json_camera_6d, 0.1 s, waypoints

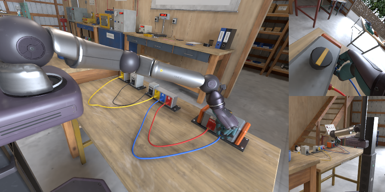R 343 167 600, -3 85 53, 67 41 -62, 6, tips 11 35 124, 27 57 126, 5 55 127, -11 43 56, -22 42 51. Base. Camera 460, 9 -86 -49
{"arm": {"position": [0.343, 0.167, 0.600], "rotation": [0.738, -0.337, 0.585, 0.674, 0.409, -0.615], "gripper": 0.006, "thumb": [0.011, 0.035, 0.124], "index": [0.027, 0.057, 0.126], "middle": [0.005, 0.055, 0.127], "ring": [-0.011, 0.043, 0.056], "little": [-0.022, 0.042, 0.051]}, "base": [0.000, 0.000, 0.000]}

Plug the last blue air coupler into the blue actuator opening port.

{"arm": {"position": [0.339, 0.169, 0.604], "rotation": [0.728, -0.353, 0.587, 0.685, 0.409, -0.603], "gripper": 0.000, "thumb": [0.020, 0.076, 0.102], "index": [0.019, 0.035, 0.116], "middle": [0.004, 0.029, 0.112], "ring": [-0.010, 0.042, 0.056], "little": [-0.021, 0.041, 0.051]}, "base": [0.000, 0.000, 0.000]}
